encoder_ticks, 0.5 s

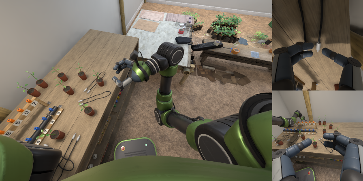R joints -8 22 140 104 -109 84, 386 48 1272, 25 92 -31, 97 -26 0, 27, tips 0 -23 129, 12 22 131, -12 22 131. L joints 74 46 48 25 -68 142, 307 858 886, -2 -12 -99, 78 62 -8, 20, tips 0 19 129, 12 -18 130, -12 -18 131. Torso joints 618. Base. Camera 100 -6 1608, 51 -7 -86, -13 -99 0
1960,2303,3636,3227,810,2998,27,0,-23,129,12,22,131,-12,22,131,2893,2574,2593,2329,1273,3665,20,0,19,129,12,-18,130,-12,-18,131,618,0,0,2048

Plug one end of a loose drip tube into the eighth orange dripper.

1960,2303,3636,3227,810,2998,28,0,-23,130,12,22,131,-12,22,131,2887,2597,2499,2338,1344,3631,20,0,19,130,12,-18,130,-12,-18,131,618,0,0,2048
